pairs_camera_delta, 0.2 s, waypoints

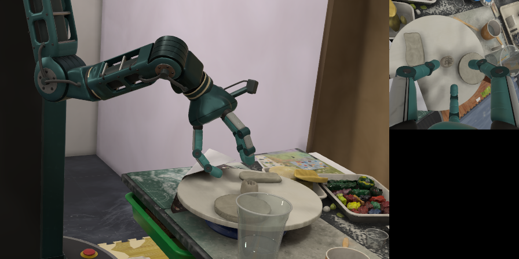R 82 62 1164, 43 91 0, -44 21 -87, 66, tips 0 -42 153, 36 21 153, -36 21 153. Camera 515, 9 -95 -28

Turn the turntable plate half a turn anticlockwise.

position x=-11 y=-2 z=+1 rotation rx=+4.0 ry=-4.1 rz=-4.2 grip=+9 thumb thumb_x=+0 thumb_y=-4 thumb_z=+0 index index_x=+4 index_y=+2 index_z=+0 middle middle_x=-4 middle_y=+2 middle_z=+0
